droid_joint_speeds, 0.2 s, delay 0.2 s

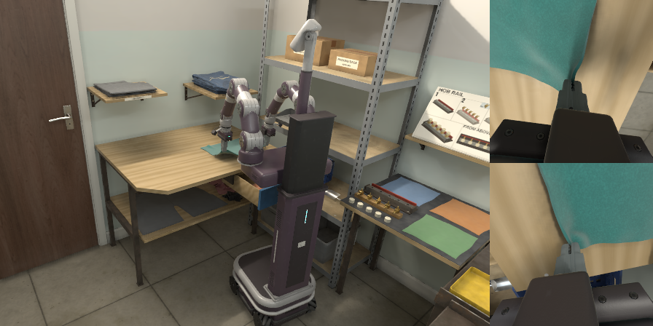R joints 2 40 20 86 3 30 -105, 520 -201 846, 8 2 -100, 98 17 8, 2. L joints -7 25 28 94 -1 30 -77, 464 140 880, 6 0 -100, -99 -9 -6, 3. Torso joints 675. Base. Camera -1320 1018 1744, 78 -45 -43, -47 -88 6

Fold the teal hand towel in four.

[-0.04, -0.21, -0.03, 0.12, -0.02, 0.12, 0.06, 0.99, 0.02, -0.17, -0.01, 0.12, -0.04, 0.01, 0.14, 0.99, 0.000, 0.000, 0.000, 0.00]
